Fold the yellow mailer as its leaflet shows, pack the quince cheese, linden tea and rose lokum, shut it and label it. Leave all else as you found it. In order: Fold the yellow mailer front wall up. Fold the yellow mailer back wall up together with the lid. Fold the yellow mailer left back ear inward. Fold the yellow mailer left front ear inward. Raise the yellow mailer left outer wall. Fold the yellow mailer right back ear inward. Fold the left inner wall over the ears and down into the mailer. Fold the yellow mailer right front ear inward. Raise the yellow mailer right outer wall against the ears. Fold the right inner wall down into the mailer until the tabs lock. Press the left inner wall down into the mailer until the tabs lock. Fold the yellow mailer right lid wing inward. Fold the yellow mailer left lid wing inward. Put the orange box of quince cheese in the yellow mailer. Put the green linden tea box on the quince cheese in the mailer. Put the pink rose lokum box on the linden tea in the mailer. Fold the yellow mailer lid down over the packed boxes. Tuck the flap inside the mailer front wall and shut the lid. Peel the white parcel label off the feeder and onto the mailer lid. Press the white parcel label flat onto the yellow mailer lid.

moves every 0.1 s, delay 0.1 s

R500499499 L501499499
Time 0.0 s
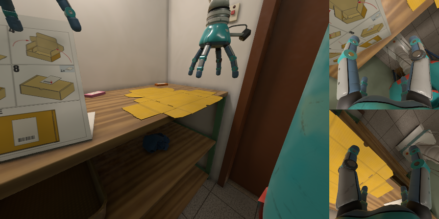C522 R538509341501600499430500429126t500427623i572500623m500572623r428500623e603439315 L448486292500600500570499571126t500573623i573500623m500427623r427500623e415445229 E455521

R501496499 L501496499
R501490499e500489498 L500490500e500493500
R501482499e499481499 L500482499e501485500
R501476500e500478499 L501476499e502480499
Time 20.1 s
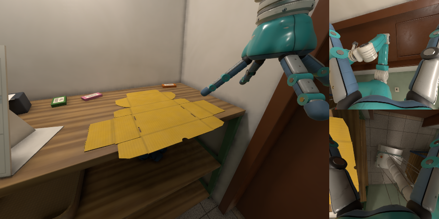C529 R547524295510599488474491404126t500395599i604500600m500604600r396500600e613459297 L510448307600505506501418557126t500605599i603500601m500396600r397500601e399454264 E484528

L465494538482471484500e476511487
L459508538480470489500
L454521534478470493500e478508485
L451534529476470498500e478509484
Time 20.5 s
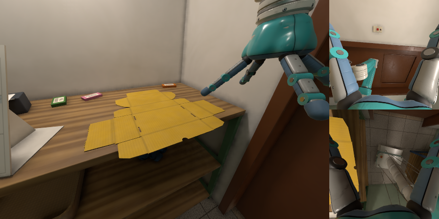C529 R547524295510599488474491404126t500395599i604500600m500604600r396500600e613459297 L493448325587492549457441568126t500605599i603500601m500396600r397500601e389458258 E484528

L450546520474472503500e481509485
L449555509472475506500e481506483
L450561497471477509500e482507483
L452564485470480511500e483507483
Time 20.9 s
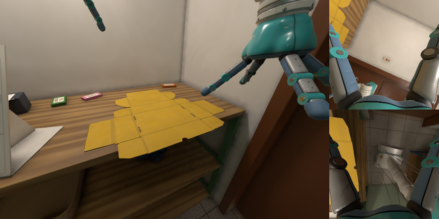C529 R547524295510599488474491404126t500395599i604500600m500604600r396500600e613459297 L470470332560523577432465564126t500605599i603500601m500396600r397500601e380461251 E484528

L454564473469484513500e485505483
L456561463469487515500e486503483
L460556454469491515500e488503484
L464549448470494514500e489502484
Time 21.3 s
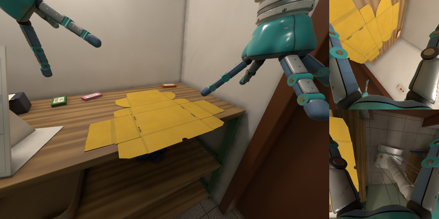C529 R547524295510599488474491404126t500395599i604500600m500604600r396500600e613459298 L450500319533567567423479560126t500605599i603500601m500396600r397500601e373464243 E484528

L468541444471496514500e491502486
L471533443472499513500e493504488
L474525444473501512500e492504488
L477518446476502511500e494500489
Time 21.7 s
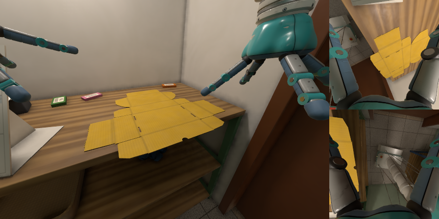C529 R547524295511599488474491404126t500395599i604500600m500604600r396500600e613459298 L435518294515594532423490563126t500605599i603500601m500396600r396500601e368465236 E484528

L480513450478502509500e495500490
L483508455480502508500e496501492
L486504462483503506500e496503493
L488502469486503505500
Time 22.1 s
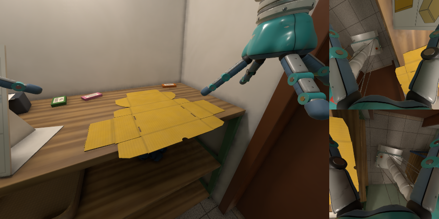C529 R547524295511599488474491404126t500395599i604500600m500604600r396500600e613459298 L426524272502600500426502567126t500605599i604500601m500396600r396500601e366466231 E484528

L491500475489503504500
L494499482492502503500
L497499490
L499499495498500500500
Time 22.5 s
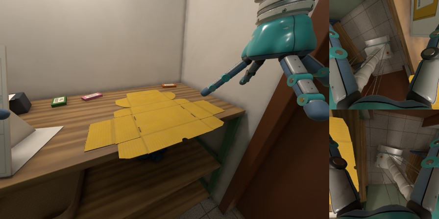C529 R547524295511599488474491404126t500395599i604500600m500604600r396500600e613459298 L422525261497599485428508569126t500605599i604500601m500396600r396500601e364466229 E484528

L500499498499500500500
hold
hold
hold
hold
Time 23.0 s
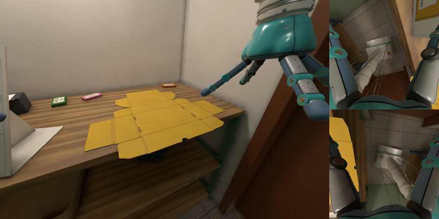C529 R547524295511599488474491404126t500395599i604500600m500604600r396500600e613459298 L422525261497599485428509569126t500605599i604500600m500396600r396500600e364466229 E484528

hold
L500497499
hold
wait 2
R486501517501501501500t500504505i493500507m500493507r507500507 L520507502501506499500
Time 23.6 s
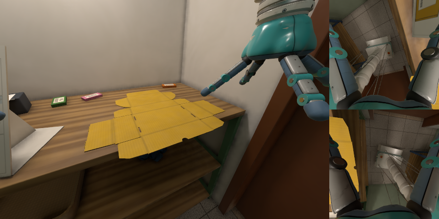C529 R547524295511599488474491404126t500395599i604500600m500604600r396500600e613459298 L422524261497599485428509569126t500605599i604500600m500396600r396500600e364466229 E484528

R471504534503502501500t500511510i488500511m500488511r512500511 L540516505502512498500
R467508541503502500500t500511509i489500509m500489509r511500509 L547519507502514498500
R469511542503503500500t500508506i496500503m500496503r504500503 L546518507502514497500
R472515539504504500500t500499497i501500498m500501498r499500498 L546517505503514497500
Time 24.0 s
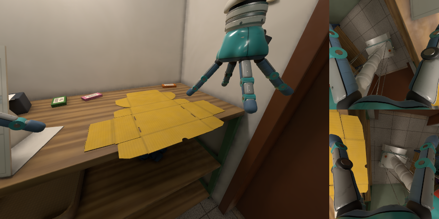C529 R536527309510599491472494404126t500410614i591500613m500591613r409500613e600463305 L439531263497599487442509581126t500605599i604500600m500396600r396500600e375474246 E484528

R474519538504504500500t500497495i503500496m500503496r497500496 L546518504503515498500
R475523539503504500500t500504502i515500486m500515486r485500486 L546518506503515498500
R475526538503503500500t500507506 L546518506502514498500
R474527536503502501500t500505504 L546518505502514498500
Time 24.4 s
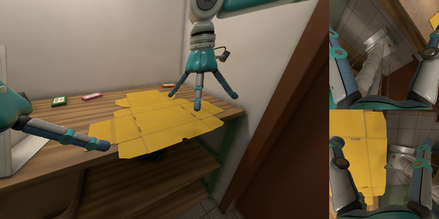C529 R525536325510599495467498406126t500408610i592500612m500592612r408500612e589469310 L456539266498600491459507591126t500605599i604500600m500396600r396500600e387480258 E484528

R474526534503502503500t500506505 L545518505503514498500
R472525533503501504500t500507503i495500505m500495505r505500505 L545518505503514498500
R470524533502500505500t500504502i499500501m500499501r501500501 L546518506503514499500
R468523534502499506500i491500507m500491507r509500507 L546518506503514499500
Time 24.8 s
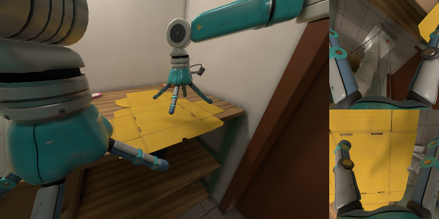C529 R512549343506600498465500406126t500418617i600500605m500600605r400500605e570480313 L479548269499600495482505598126t500605599i604500600m500396600r396500600e411489270 E484528

R469522532502499506500i494500504m500494504r506500504 L546518506503514498500
R481522519t500499500i495500503m500495503r505500503 L546517505503514498500
R494522505i500500499m500500499r500500499 L543516505503513499500
R501517500r498500497 L527509503502508500500
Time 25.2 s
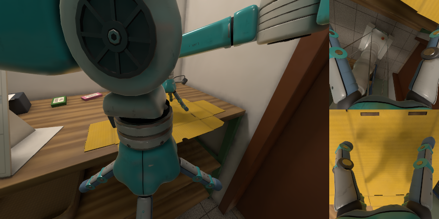C529 R501560353500600499466499406126t500417617i590500614m500590614r410500614e557489311 L500557272500600499504501600126t500605599i604500600m500396600r396500600e431494273 E484528

R501512499t500504502i510500491m500510491r490500491 L508502500
R499510499t500514506i499500501m500499501r501500501 L499499499
R499510499t500523508i486500509m500486509r514500509
Rt500527509i480500513m500480513r520500513
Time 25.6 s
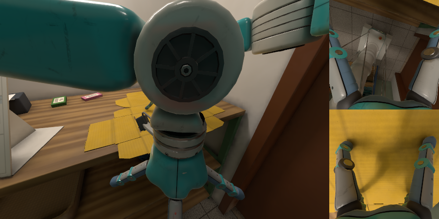C529 R501565354500600501465501406126t500418618i593500612m500593612r407500612e556491310 L504559273500600500509500600126t500605599i604500600m500396600r396500600e433494273 E484528

R500508497t500526508i481500510m500481510r519500510
Rt500524507i475500510m500475510r523500508
R500510496497499501500t500521505i471500508m500471508r526500506
R501512496t500511503i478500505m500478505r518500503
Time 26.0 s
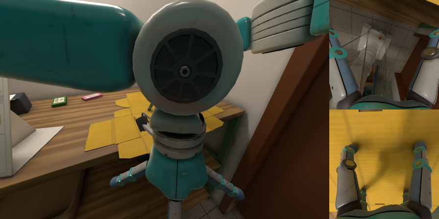C529 R501564355501600503466503406126t500428622i579500620m500579620r426500623e555490311 L504559273500600501508499600126t500605599i604500600m500396600r396500600e433494274 E484528

Rt500502501i490500502m500491502r505500500
Rt500496499i496500501m500497501r498500499 L500500503
Rt500494498i500500501m500501500r495500498
Rt500492497i502500500m500503499r493500498 L500499502
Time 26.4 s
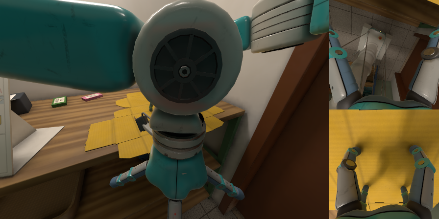C529 R501563355500600502466502406126t500431623i573500621m500572622r433500623e555490311 L504559273500600501508499600126t500605599i604500600m500396600r396500600e432494274 E484528

Rt500492497i503500499m500505498r492500497
Rt500494498i504500499m500506498r492500498 L500499501
Rt500496498i504500498m500506498r494500497 L500499501
R504510496t500518505i492500504m500492504r507500504
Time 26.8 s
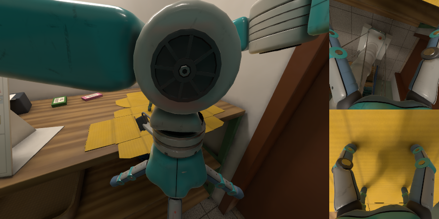C529 R500564355501600500466501406126t500422619i577500620m500576620r424500620e554491310 L504559273500600500508500600126t500605599i604500600m500396600r396500600e433494273 E484528

R505507494t500535505i476500508m500477507r523500507
R506505490t500543503i461500508m500461507r539500507
R508506486t500540501i461500506m500461506r538500505
R507509487t500527499i466500503m500467503r530500502
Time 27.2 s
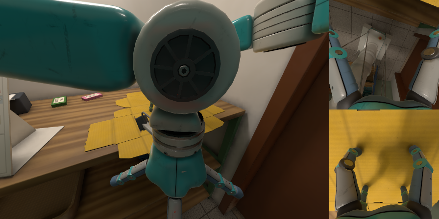C529 R501563353501600502466502406113t500441624i568500624m500567624r436500625e557489311 L504559273500600500508500600126t500605599i604500600m500396600r396500600e432494273 E484528

Rt500509499i470500501m500474501r523500500
R502507498t500500501i476500502r515500501
R501502501501500501500t500494501i484500502m500490501r507500501
R500502502t500473500i512500495m500522495r478500495
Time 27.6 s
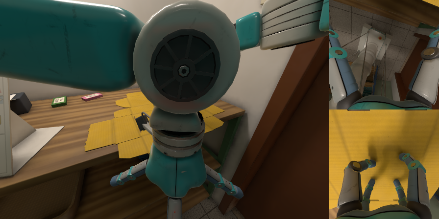C529 R503562350500600500466500406057t500466623i548500628m500537627r462500628e561488312 L504559273500600501508499600126t500605599i604500600m500396600r396500600e432494273 E484528

Rt500474500i518500494r470500494
Rt500479499i521500492m500523495r476500495
Ri518500494r489500497
Ri508500497m500504499r498500499
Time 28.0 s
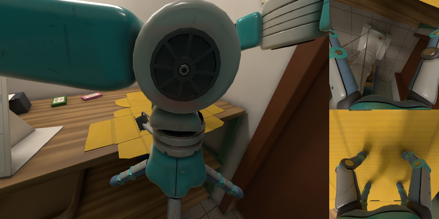C529 R502562351500600501466500406103t500441624i560500623m500558624r440500624e561489311 L504559273500600500508500600126t500605599i604500600m500396600r396500600e433494273 E484528

Ri499500501
Ri495500503
Ri494500503
R500497500
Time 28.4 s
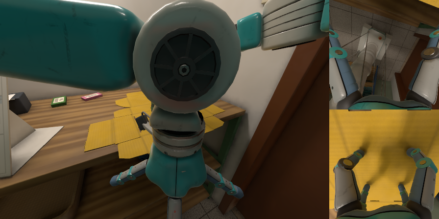C529 R503563351499600501466501406110t500438623i565500622m500561623r438500623e561489311 L504559273500600500508500600126t500605599i604500600m500396600r396500600e433494273 E484528

R499493501 L500499498
R496490507502500501500 L500504497
R490491520506500502500 L500521498
R487495527508501503500 L500536500
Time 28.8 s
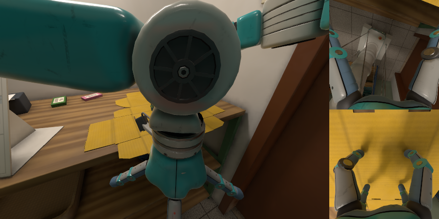C529 R502561352499600502466501406110t500438623i562500623m500561623r438500623e560488311 L504560273500600500508500600126t500605599i604500600m500396600r396500600e432494273 E484528

R491502518 L499543501
R498508505502500501500 L498538503
R501510499 L496524509
R501510498 L493511515
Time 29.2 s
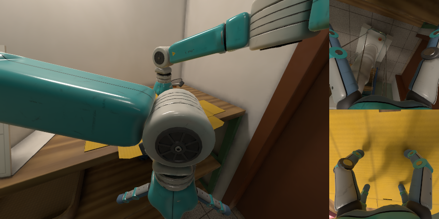C529 R498561360496599509466507406110t500438623i562500623m500561623r438500623e554489310 L503578274500600500508500600126t500605599i604500600m500396600r396500600e434504270 E484528

R501515498 L491503520
R502518498 L492498518
L496491510
Rm500500501 L499487503
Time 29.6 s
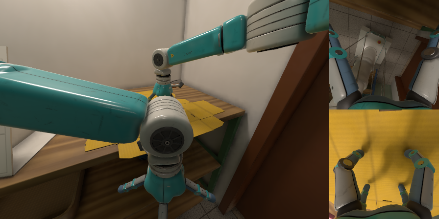C529 R498562361497600509466507406110t500438623i562500622m500562622r438500623e552490310 L499579282500600500508500600126t500605599i604500600m500396600r396500600e432503271 E484528

Ri499500502 L501485500
L501485499
L501485500
R502517497 L500485501
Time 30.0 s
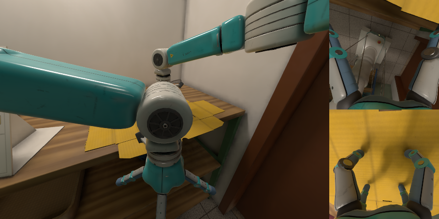C529 R498562361498600508466507406110t500438623i562500622m500562623r438500623e551490310 L500573282500600500508500600126t500605599i604500600m500396600r396500600e431500272 E484528

Ri499500502m500500501 L500484502t500501499
L499484504
Ri499500503 L498485505t500503496
Rm500501502 L498485506
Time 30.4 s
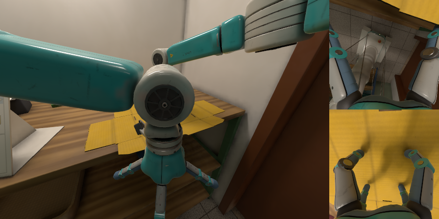C529 R498562361498600508466507406110t500438623i562500622m500562623r438500623e551490310 L499568282500600500509500600126t500602603i604500600m500396600r396500600e430498272 E484528

L497485508t500505493
Rm500501501 L497486509t500506492
L496487511
Ri499500501 L495487512t500507491
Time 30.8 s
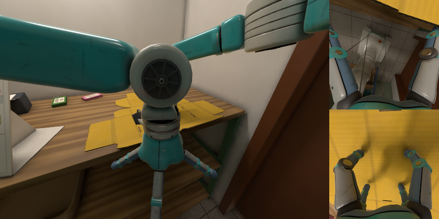C529 R498562361498600508466507406110t500438623i562500624m500561624r438500623e551490310 L498562284500600499509501600126t500602603i604500600m500396600r396500600e428494273 E484528

L495489513
L495490514t500507491
Rm500502500 L494491515
L494493515t500506491
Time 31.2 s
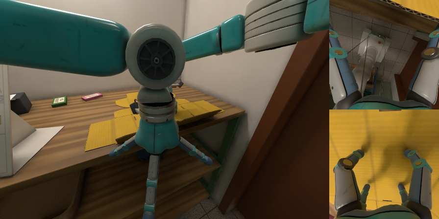C529 R498562361498600508466507406110t500438623i562500624m500561624r438500623e551490310 L496558288500600500509500600126t500604601i604500600m500396600r396500600e427492274 E484528

Rm500502499 L493495516t500507489
L493497516t500507489
Ri499500501 L494498516
L494500516
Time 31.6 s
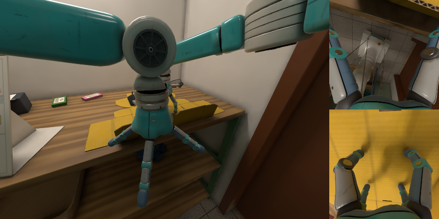C529 R498562361498600508466507406110t500438623i562500623m500561623r438500623e551490310 L494556294500600500509500600126t500604600i604500600m500396600r396500600e426490274 E484528

L494501516
Rm500502500 L494503515t500506490
Ri498500501 L494505515
L494506515
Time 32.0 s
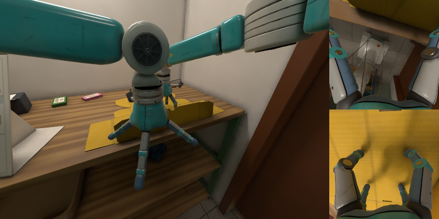C529 R498562361498600508466507406110t500438623i562500623m500561623r438500623e551490310 L491556300500600501509499600126t500605599i604500600m500396600r396500600e425490274 E484528

L494508514
L495508511
hold
L501499500499500500500t500506491
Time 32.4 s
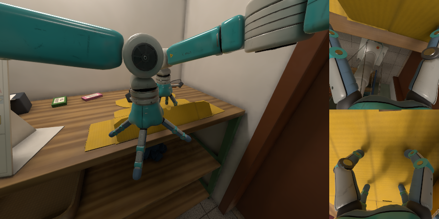C529 R498562361498600508466507406110t500438623i562500623m500562623r438500623e551490310 L489559304500600501509499600126t500605599i604500600m500396600r396500600e425491274 E484528

L505494490
Rm500503500 L508491482
L510493478
Rm500503501 L511497477
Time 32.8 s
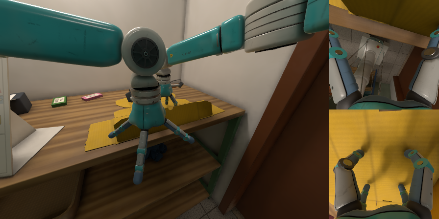C529 R498562361498600508466507406110t500438623i562500623m500562623r438500623e551490310 L491556299500600501509499600126t500605599i604500600m500396600r396500600e425490274 E484528

L513502474e507501501
L513504475
Ri498500502 L508503486t500503496
Rm500503500 L502501496t500501499
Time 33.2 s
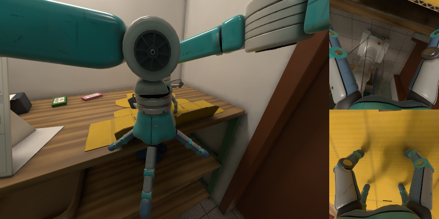C529 R498562361497600508466506406110t500438623i562500623m500562623r438500623e551490310 L496556289500600501509499600126t500605599i604500600m500396600r396500600e427490274 E484528

Lt500500499
Lt500500499
L500499503t500500499
L497499509
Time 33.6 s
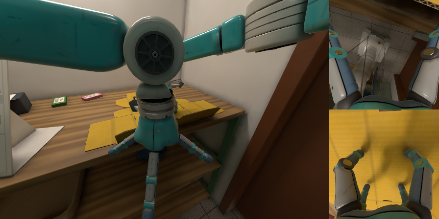C529 R498562361497600508466506406110t500438623i562500623m500561624r438500623e552490310 L496557288500600500509500600126t500603601i604500600m500396600r396500600e427491274 E484528

Rm500503499 L494498514
L493496516
L493496516t500504494
L493497516t500505493
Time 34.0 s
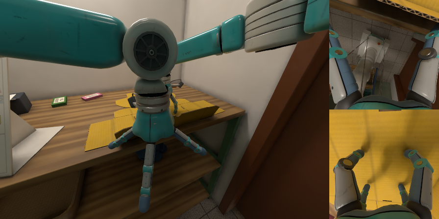C529 R498562361498600508466507406110t500438623i562500623m500562623r438500623e551490310 L494556294500600500509500600126t500601604i604500600m500396600r396500600e426490274 E484528

L493498516t500506492
L493500517t500507490
Rm500503500 L494501517t500508490
Ri497500502 L494503516t500508489
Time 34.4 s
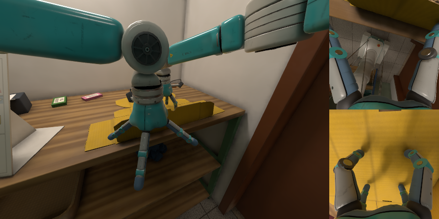C529 R498562361498600508466507406110t500438623i562500623m500562623r438500623e551490310 L491556299500600500509500600126t500601603i604500600m500396600r396500600e425489274 E484528

L494505515
L493508515t500505493
L494510514
L495512513
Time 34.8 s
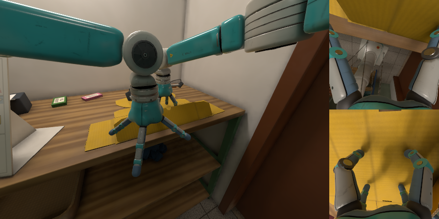C529 R498562361498600508466507406110t500438623i562500623m500562623r438500623e551490310 L488558306500600500509500600126t500605599i604500600m500396600r396500600e426491274 E484528

L496509508
L500499500
Ri498500502m500503500 L504491492
L507488485
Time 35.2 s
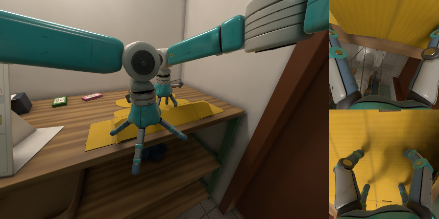C529 R498562361498600508466507406111t500438623i561500623m500562623r438500623e551490310 L488560308500600502510498600126t500605599i604500600m500396600r396500600e425492274 E484528

L509489480
L510494478
L511498477
L513502474e504502500
